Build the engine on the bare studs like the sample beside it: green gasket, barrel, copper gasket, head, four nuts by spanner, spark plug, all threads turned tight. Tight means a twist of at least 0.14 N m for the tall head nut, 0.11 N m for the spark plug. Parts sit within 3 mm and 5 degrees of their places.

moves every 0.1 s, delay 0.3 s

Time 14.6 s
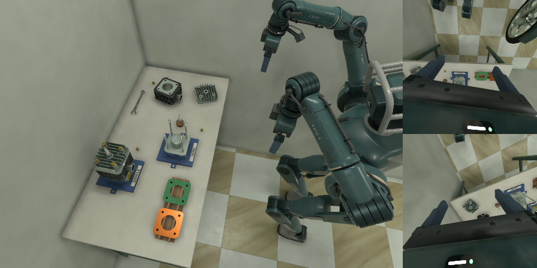C557 R566658441499600501462500407110e637628452 L562658353501600500462501407110e595631292

hold
R500498500 L500498500
R500492500e500491500 L500492500e500491500
R500484500e500482500 L500483500e500482500
R500477500e499479500 L500477500e500478501
R500473500e498480498 L500474500e501478502
R500477500e499480498 L500477500e500479501
R500480500e500480500 L500480500e500480500
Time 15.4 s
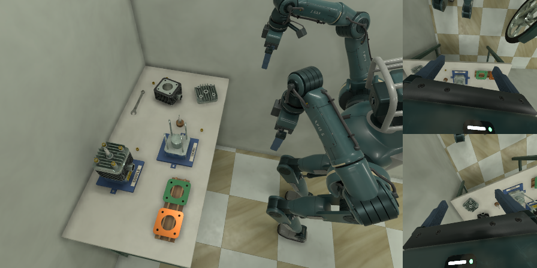C557 R566653441499600501462500407110e637624452 L562652353501600500462501407110e595627292

R500481500e500480501 L500481500e500480500
R500480500e500480500 L500480500e500480500
R500481500e500480500 L500481500e500481500
R500485500e502480502 L500485500e499482498
R500493500e502486503 L500493500e499488497
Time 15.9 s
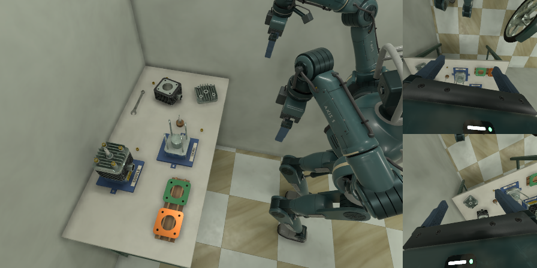C557 R566640441499600501462500407110e636613451 L562640353501600500462501407110e595615292

hold
hold
hold
hold
hold
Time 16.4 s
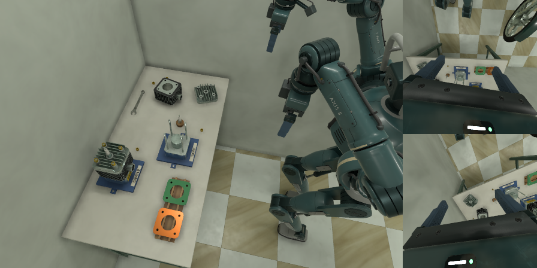C557 R566635441499600501462500407110e637605452 L562635353501600500462501407110e595608292

B503502501
B510506503
B519510506
B527515508
B534519510
B540523512
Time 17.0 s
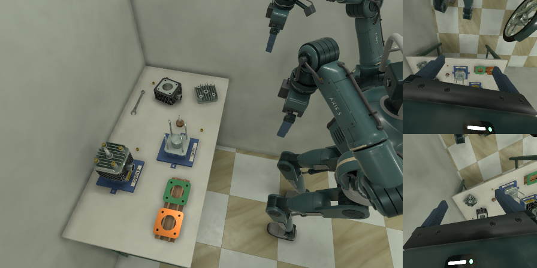C557 R565635440499600501462500407110e635605451 L561634352500600500463500407110e593608291

B545526514
B550529516
B554531517
B557533518
B558534518
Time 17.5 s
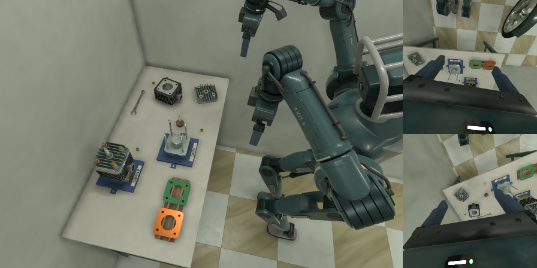C557 R539635433499600500466500406110e609605447 L539634345500600500467501406110e574608285

B558533518
B557533518
B555532517
B551529516
B547527515
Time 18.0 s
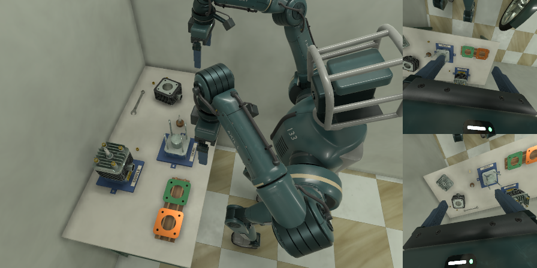C557 R499635418500600501473500404110e567605437 L504635330501600501473501404110e544608274

B541524513
B535521511
B528516509
B521512506
B513507504
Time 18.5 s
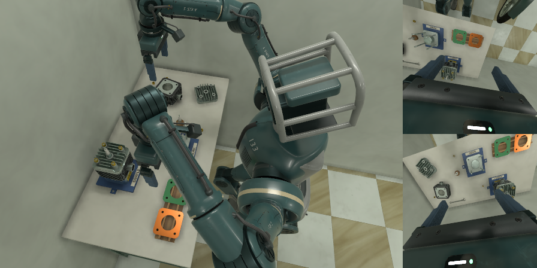C557 R464635403500600501479500402110e532605427 L475635316501600501479501402110e519608262

hold
hold
hold
hold
hold
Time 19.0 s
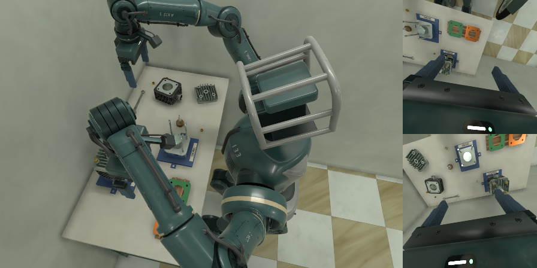C557 R452635397500600501481501402110e519605422 L465635310501600501481501402110e509608257

hold
hold
hold
L499500499
L498500497499498502500
L497500494499496504500
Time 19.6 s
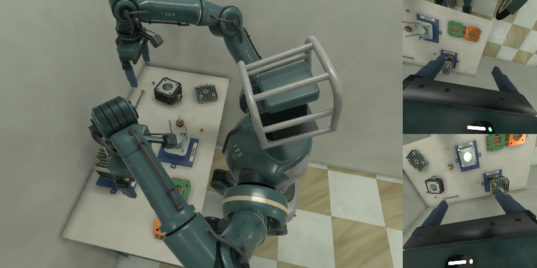C557 R453635397499600500481500402110e520605422 L466634311501600501481501402110e510608257

L496500492499495507500
L494500488498493509500
L493499485498491511500
L491498483498490513500
L489497480498489515500
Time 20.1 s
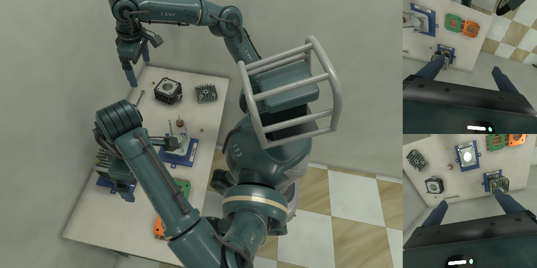C557 R453635397499600500481500402110e520605422 L464635307493600498488497401110e512608255

L488496477498489517500
L486495475498489520500
L484493474498489521500
L483491472498490522500
L482490471498492524500
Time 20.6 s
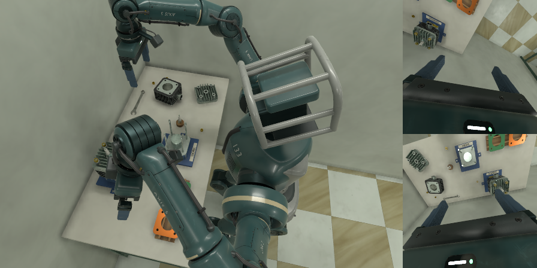C557 R453635397499600500481500402110e520605422 L458633296466594490510493401110e519610249

L480489470498494524500e516516480
L479488471497497524500e516516482
L480487473494500524500e514518482
L480487475492502523500e511521482
L480488478490504522500e509523483
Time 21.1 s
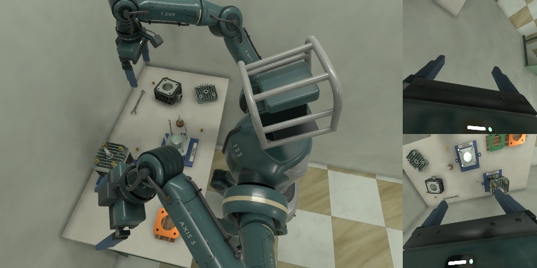C557 R453635397499600500481500402110e520605422 L448628280432570479527498404110e528617238

L482489483487507522500e508524484
L484490490484509521500e507525484
L487491499482511520500e503526486
L489493508481513519500e501527487
L492495516479515519500e499528488
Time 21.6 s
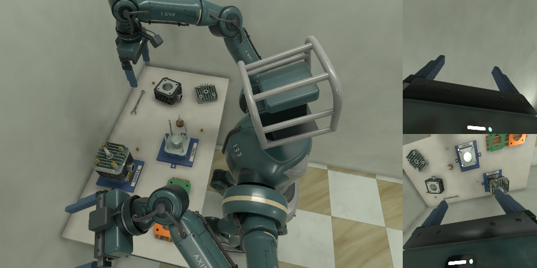C557 R453635397499600500481500402110e520605422 L437622269407530477521490403110e534629229

L496498524476516518500e496529489
L498502531474516518500e492529491
L499506536472516518500e489529493
L500511539470516517500e488527495
L501518542467515517500e486527496
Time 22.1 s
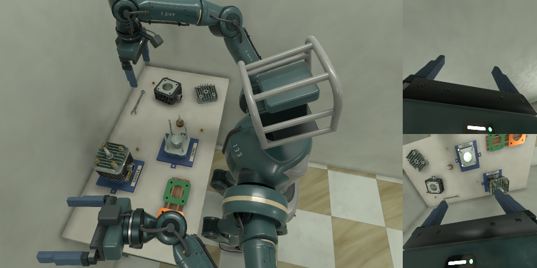C557 R453635397499600500481500402110e520605422 L433619277401490501504455411110e534644222

L502526543464514518500e484527498
L502534545462514519500e483526499
L504542547462514520500e481523501
L508550547462515521500
L514555548462516521500
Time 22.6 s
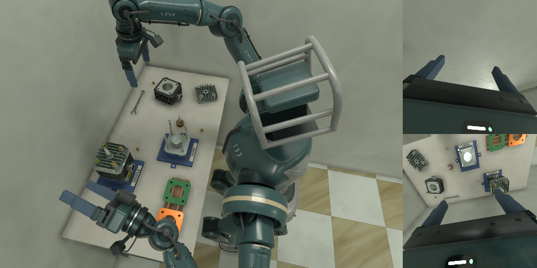C557 R453635397499600500481500402110e520605422 L433630300414473543506411455110e527659219

L519559547463517522500
L524562544465519523500
L528565540467521523500
L531566534469521522500
L533568529470522522500
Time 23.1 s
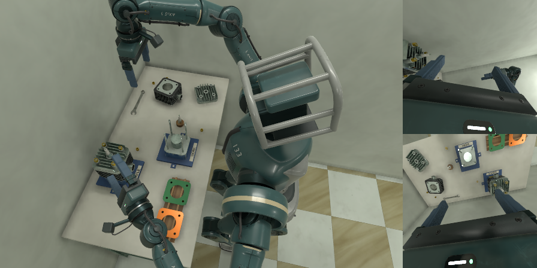C557 R453635397499600500481500402110e520605422 L440660327443488582541410516110e516672221

L533565523473523521500
L532562516475523520500
L532558510477522519500e486506508
L530554505480522517500e486502508
L526548501482521515500
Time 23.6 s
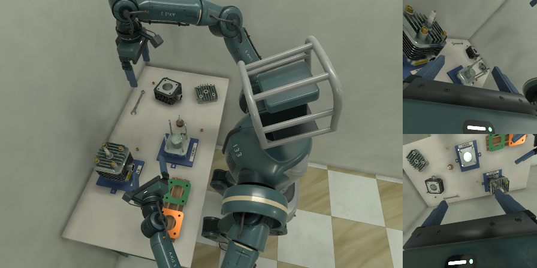C557 R453635397499600500481500402110e520605422 L458695344480523595583452529110e507679225

L523544498484519514500
L520537495487517512500
L517531494488516510500e492502505
L514526494490513508500e491498506
L510521495492510506500
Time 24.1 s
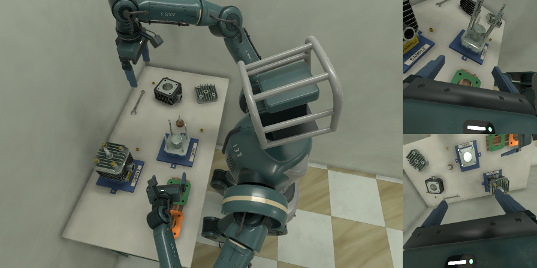C557 R453635397499600500481500402110e520605422 L473723346505553585599488502110e500682230

L507515496494508504500
L505509497497505503500
L502504498499502502500
hold
hold
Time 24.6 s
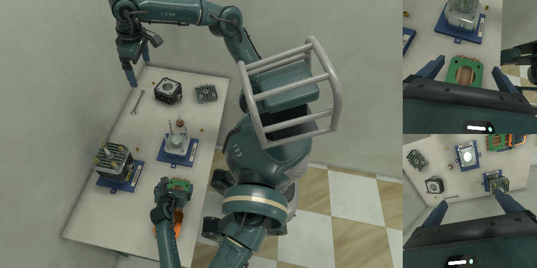C557 R453635397499600500481500402110e520605422 L480735343514566574598499482110e496683232

L497506491500501499500
L494513483
L494518484
L496519489
L498518494
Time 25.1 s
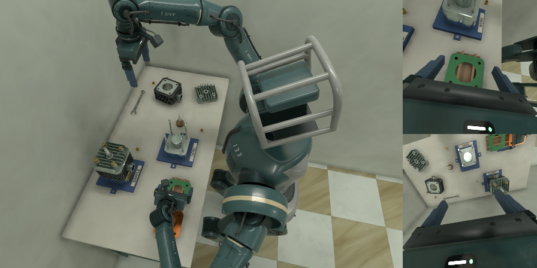C557 R453635397499600500481500402110e520605422 L479738340515567573598500480110e497683232

L499516498
L500509501
hold
hold
hold
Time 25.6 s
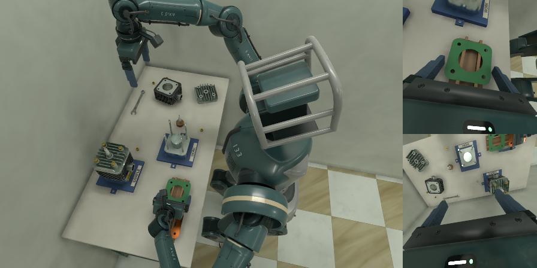C557 R453635397499600500481500402110e520605422 L478747336515566573598500480110e500686231

L500500499500500500489
hold
L500500500
hold
hold
hold
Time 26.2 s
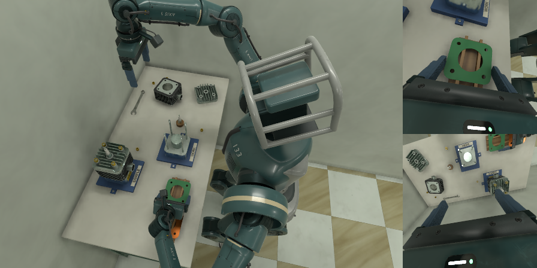C557 R453635397499600500481500402110e520605422 L478747336515567573598500480103e500686231

L500492500
L500483501
L501471505
L501460510
L501454515
L502452519e486488507
L503452521500500500500e482485510
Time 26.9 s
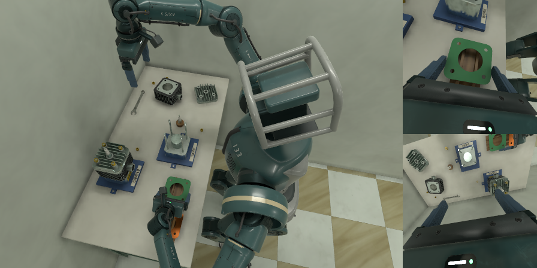C557 R453635397499600500481500402110e520605422 L478739337515567573598500480103e500683230

L503452523e479487514
L503455527
L503458531
L503467537
L503477542
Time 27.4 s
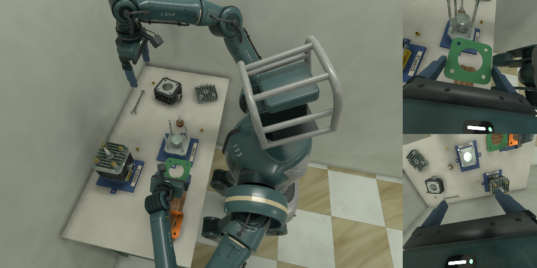C557 R453635397499600500481500402110e520605422 L479713347515567573598500480103e492677235

L503488541
L504497536500499500500
L503503530e483494529
Re500500500 L502505524e488496523
L501503513
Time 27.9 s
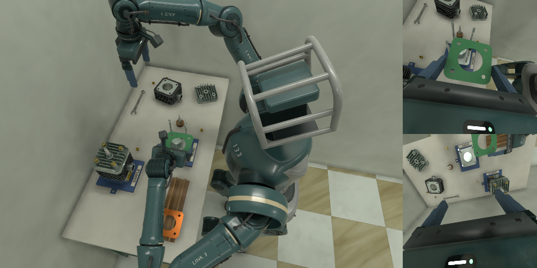C557 R453635397499600500481500402110e520605422 L480698367515567572598499480103e474672253

hold
hold
hold
L492498514
L486497526500501500500
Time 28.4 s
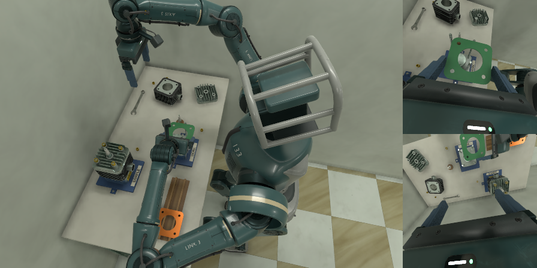C557 R453635397499600500481500402110e520605422 L482699378515567572598499481103e469670263

L486503526
L490510518
L495510508
L498506502
L500503500
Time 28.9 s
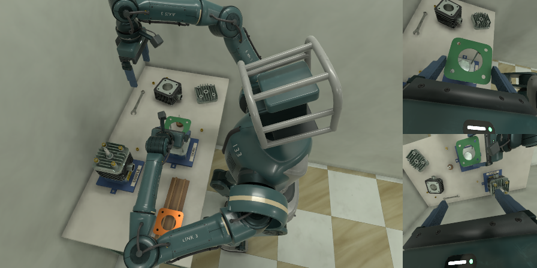C557 R453635398499600500481500402110e520605422 L477699386516568572598499479103e466671271

hold
hold
hold
L500501500
L500504500
L500506500
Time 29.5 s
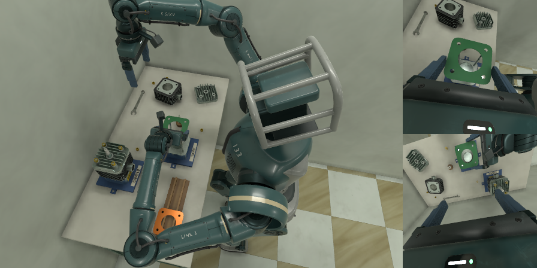C557 R453635397499600500481500402110e520605422 L476702388515567572598500480103e465673273

L500506500
L500505500
L500505500
L500505500
hold
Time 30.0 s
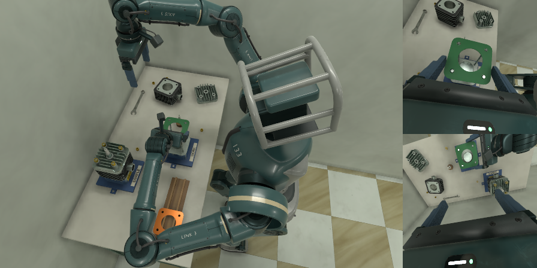C557 R453635397499600500481500402110e520605422 L476705388515567572598500480103e465674273

hold
L500512500
L500524500
L500530500
L500531500
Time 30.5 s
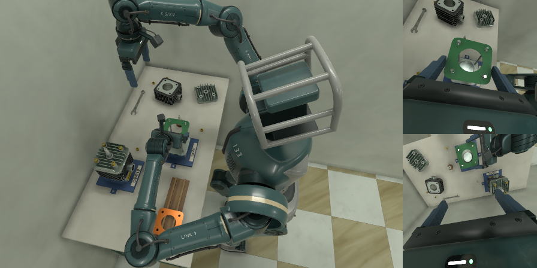C557 R453635397499600500481500402110e520605422 L476707388515567572598500480103e465675273

L500531500
L500531500e502512501
L500529500
L500525500
L500519500
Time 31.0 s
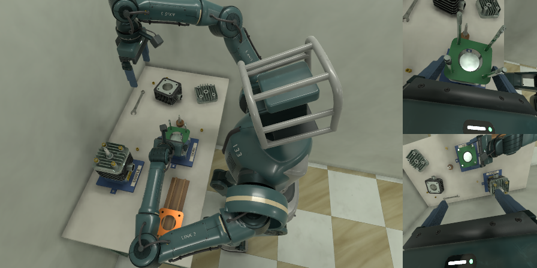C557 R453635397499600500481500402110e520605422 L476724388515567572598500480103e467683273

L500514500
L500508500
hold
hold
L500500500500500500500
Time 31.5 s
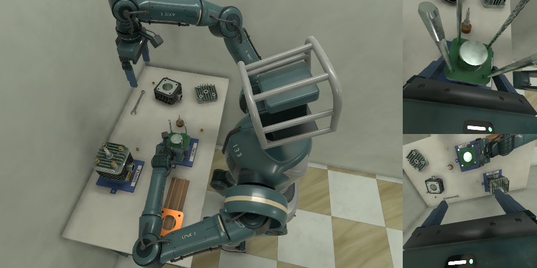C557 R453635397499600500481500402110e520605422 L476735389515567573598500480103e468689274

hold
hold
hold
L500500500500500500510
hold
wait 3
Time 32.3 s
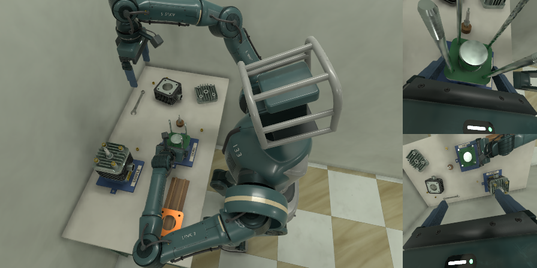C557 R453635397499600500481500402110e520605422 L476735389515567573598500480107e468689273

hold
R500509516500507500460e502503517 L497491489499500500500
R500519533500516500460e503508534 L495483475498500500500
R501529543500521500460e506511540 L495486460493500501500
R501537546500524500460e508513541 L496495447487500503500
R500542548500526500463e507519543 L496501440483500504500
R500543548500527500500e506523542 L496505438482500503500
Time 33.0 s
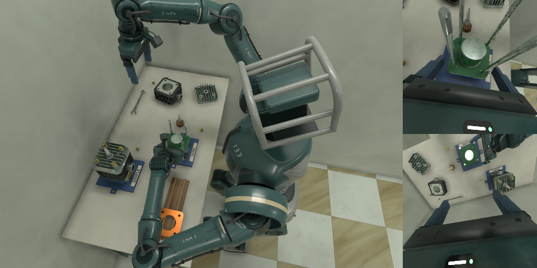C557 R453639404499600501470500405096e520607430 L475731383515568572598500480110e469686268

R500544547500527500500e505526539 L496507437482500503500
R500544546500526500500e504529536 L496508436482501503500
R500545547500526499500e505530532 L496508435482500503500
R500545546500526500500e505531529 L496508436482500504500
R500545546501527500500e505535528 L496508437482500504500
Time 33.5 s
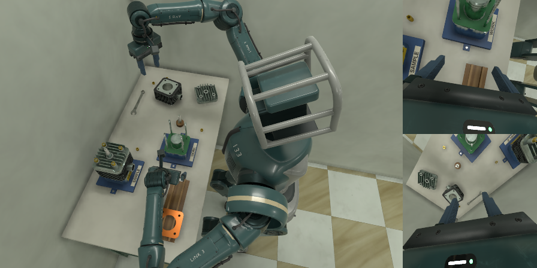C557 R453662431499600500428500431051e524618453 L472731351510586549598500480110e477675249

R501545546501527500500e505531523 L497508440483500503500
R500545545500526500500e505529518 L497507446485500503500
R500546545500527500500e504529515 L497506451486500503500
R500545544500526500500e502527512 L497505459488500502500
R500544543500525500500e500527510 L498505466490500502500
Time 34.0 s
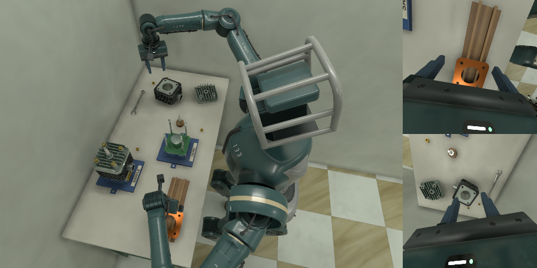C557 R452687456500600500403500475050e527636469 L470735317504598520598500480110e491670235

R500539539501522500500 L499503480494500501500
R500534534501519500500 L500501493
R500530529500517501500
R500527525500516501500
R500515515501509500500
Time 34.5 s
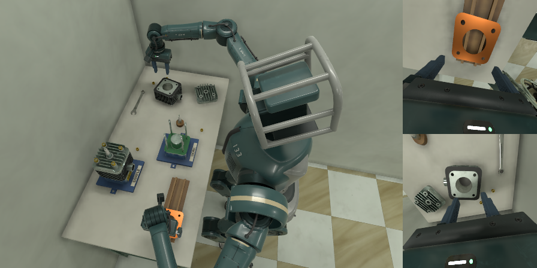C557 R452712480500600500403501523050e527651475 L469737296500600501598500480110e500670228

R500504505
R500500500500500500500
hold
hold
R494503487
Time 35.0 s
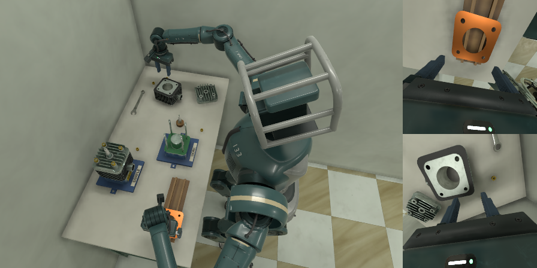C557 R452723491500600500410500544050e525656475 L469737296500600500598500480110e500670228

R489508476
R489516475501499500500
R491522481
R495523489
R498520496
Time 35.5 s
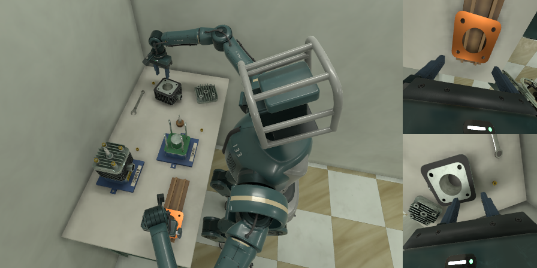C557 R450724486500600500410500544050e523656474 L469737296500600500598500480110e500670228

R500517500
R500513501
R500507500
hold
hold
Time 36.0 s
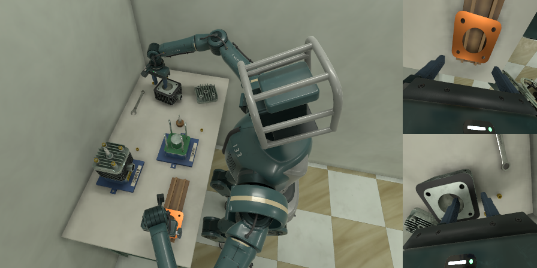C557 R448736480500600500410500543050e520660473 L469737296500600500598500480110e500670228

hold
R500500500500500500468
hold
hold
hold
hold
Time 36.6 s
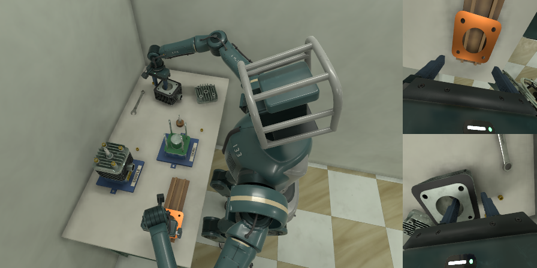C557 R448738480500600500410500543048e520661472 L469737296500600500598500480110e500670228

hold
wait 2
R500491500
R501481498
R503464486499498500500e507479501
R506452471499496499500e508473500
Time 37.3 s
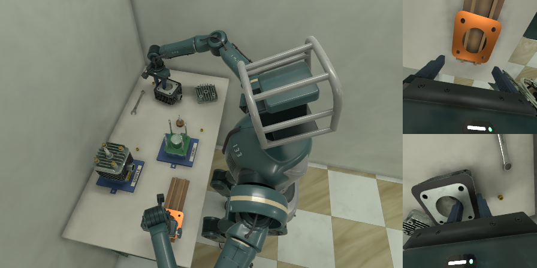C557 R448738480500600500410500543031e520661473 L469737296500600500598500480110e500670228

R509446460499496498500e509475500
R511450456499496498500e509480500
R512455453499495498500e506481498
R512457452499495498500e502480495
R512457450499496498500e499479492
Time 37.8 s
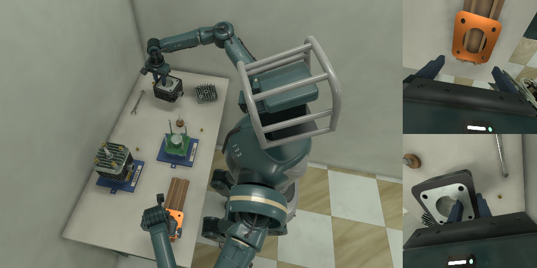C557 R451719467499600501408499538031e525652474 L469737296500600500598500480110e500670228

R512458449499496498500e497479490
R513460450500495498500e495480488
R513461449499495498500e493479486
R513464449499495498500e491479484
R512467449499495498500e489479482
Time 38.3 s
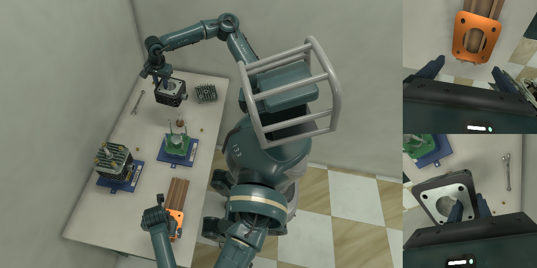C557 R457698441500600500405500530031e527642472 L469737296500600500598500480110e500670228

R512475452500496498500e488482481
R511482456500497498500e489485482 L500500500
R509492464499497498500e490490485
R507499472499497498500e491494488
R504500485e494498493
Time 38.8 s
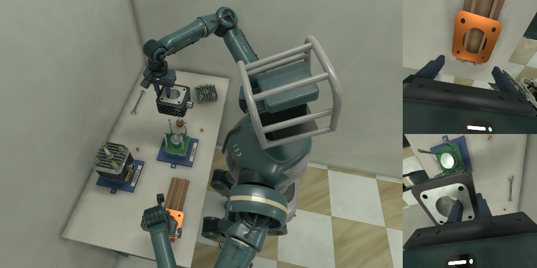C557 R464684414501600501403501523031e523631463 L469737296500600500598500480110e500670228

Re497500498
hold
hold
R498496484
R496496470e486492481
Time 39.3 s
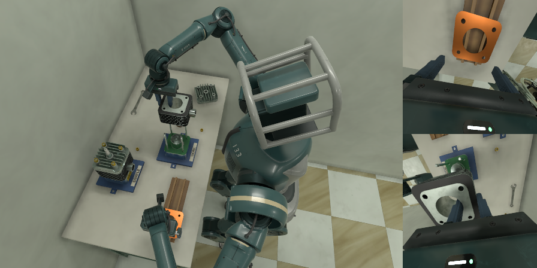C557 R467684404501600500402501520031e519628458 L469737296500600500598500480110e500670228

R497502470499500499500e486494482
R498507480500500500500e490499488
R500507491e493502494
R501503497e497501498
Re499500500
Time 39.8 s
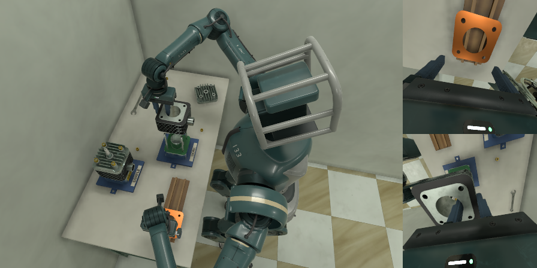C557 R465686394500600500402500520031e515626453 L469737296500600500598500480110e500670228

hold
hold
hold
R501496500499500497500
hold
hold
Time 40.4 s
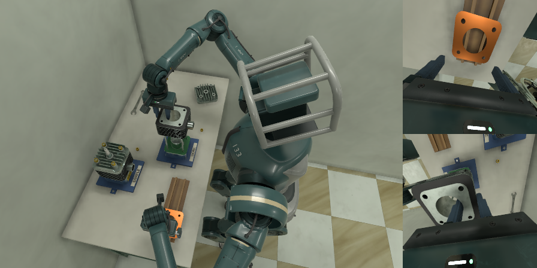C557 R465689393500600500402500520031e513627451 L469737296500600500598500480110e500670228

R501497499
R501499499
R501501499
R501501500
R502501500
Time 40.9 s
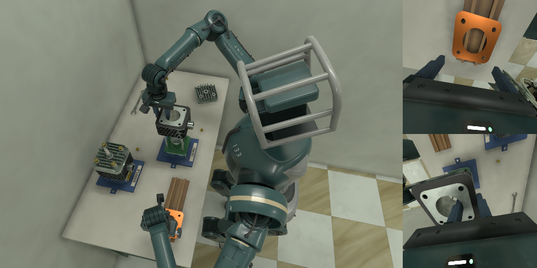C557 R465689393500600499402501520031e512627451 L469737296500600500598500480110e500670228

R501501500
R501500500
hold
hold
hold
